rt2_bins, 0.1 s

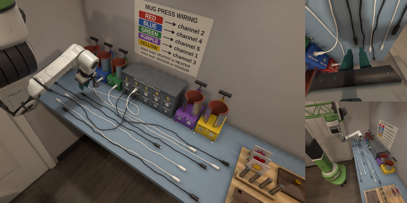R 687 283 84, -1 43 -90, -100 -1 0, 22. Base. Camera 228 -443 736, 63 36 -69, 55 -83 8

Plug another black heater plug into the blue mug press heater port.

0 128 129 126 128 128 128 196 128 128 128
